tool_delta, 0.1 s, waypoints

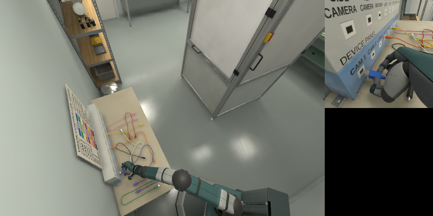R -295 1243 212, -59 74 -32, -45 2 89, 4, tips 17 33 107, 19 59 108, 7 45 62. Base. Camera 1283, 1 84 54, 100 -1 0

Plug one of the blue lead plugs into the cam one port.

R504500506500503502496t502520489i503480485m500500500 B500500500
